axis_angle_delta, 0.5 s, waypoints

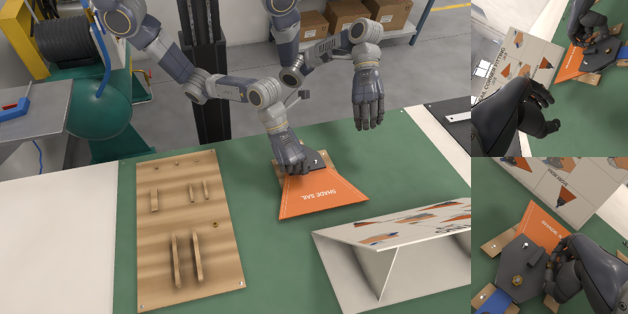R 449 172 10, -1 14 -99, 97 22 2, 5, tips 17 33 106, 18 62 107, 6 43 68, -10 40 60, -21 40 55. L 400 377 96, 33 18 -93, -83 52 -20, 30, tips 15 -24 125, 21 -69 126, 4 -69 125, -12 -70 122, -27 -72 109. Base. Camera 909 -79 699, -61 11 -78, 22 98 -3

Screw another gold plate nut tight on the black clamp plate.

right position: 0.2 0.0 0.0; rotation: 0.01 -0.16 0.99 15.9; gripper: 0.0; thumb: 0.3 1.9 -0.9; index: 0.3 -1.6 -0.8; middle: 0.0 0.1 0.0; ring: 0.0 0.1 -0.1; little: 0.1 0.0 0.0
left position: 0.0 0.0 0.0; rotation: 0.89 -0.15 0.43 0.1; gripper: 3.0; thumb: 0.0 0.0 0.0; index: 0.0 0.0 0.0; middle: 0.0 0.0 0.0; ring: 0.0 0.0 0.0; little: 0.0 0.0 0.0
base: 0.0 0.0 0.0
